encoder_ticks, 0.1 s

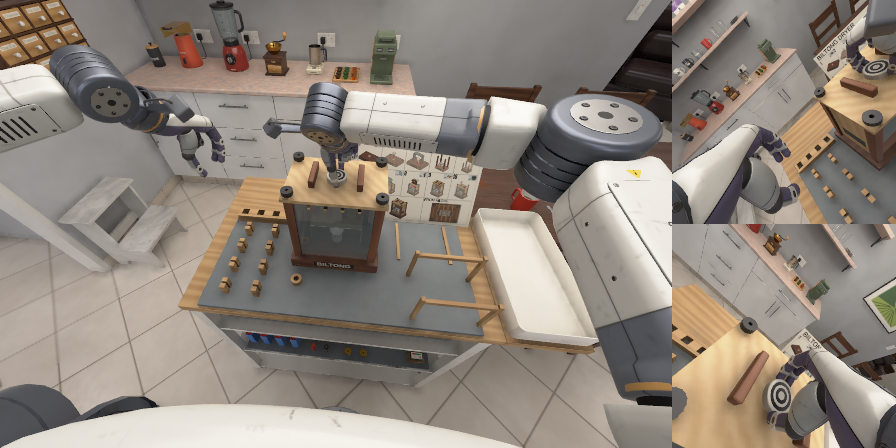R joints 97 6 -96 83 60 -83 78, 609 58 310, 0 -11 -99, 100 0 0, 41, tips 15 16 124, 25 72 125, 7 72 125, -10 43 56, -22 42 51. L joints 123 71 -116 111 82 -59 33, 547 327 364, 0 0 -100, -99 17 0, 39, tips 15 -20 124, 23 -74 125, 6 -74 125, -10 -40 66, -21 -39 59. Torso joints 866. Base. Head 6 50. Camera 127 8 693, 64 7 -76, 11 -99 0
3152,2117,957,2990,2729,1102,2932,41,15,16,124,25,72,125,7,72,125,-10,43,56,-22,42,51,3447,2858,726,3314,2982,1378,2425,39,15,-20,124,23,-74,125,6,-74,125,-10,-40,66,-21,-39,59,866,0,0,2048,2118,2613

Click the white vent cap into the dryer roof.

3143,2114,952,2987,2723,1108,2935,26,18,47,116,23,56,121,6,57,120,-11,44,55,-22,41,51,3445,2856,726,3309,2983,1379,2423,39,15,-20,124,24,-74,126,6,-74,125,-10,-39,66,-21,-39,59,865,0,0,2048,2118,2613
